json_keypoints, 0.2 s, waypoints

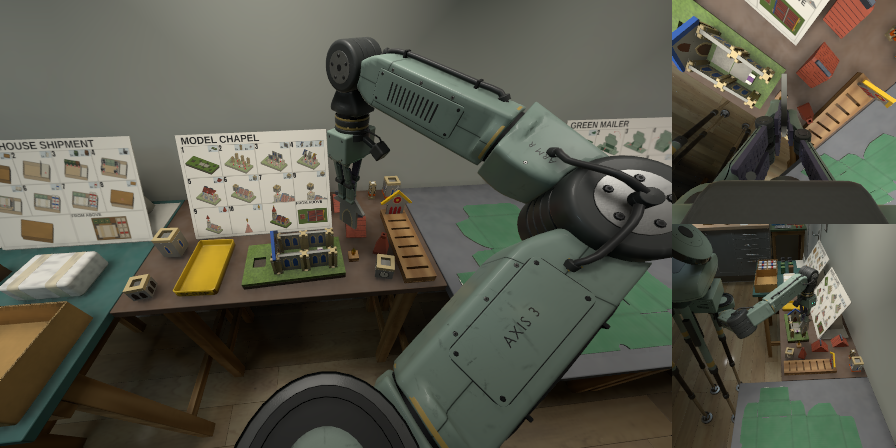R 668 -76 1044, 0 -1 -100, 61 -79 0, 6. Base. Head -5 43. Camera 239 -7 1346, 73 -7 -68, -9 -100 0
{"arm": {"points": [668.4, -75.5, 1164.4, 660.1, -66.0, 1044.4, 676.1, -86.6, 1044.5]}, "base": [0.0, 0.0, 0.000], "head": [-0.089, 0.746]}

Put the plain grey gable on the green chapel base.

{"arm": {"points": [659.2, -43.6, 1167.4, 654.2, -34.3, 1047.5, 663.7, -52.3, 1047.4]}}
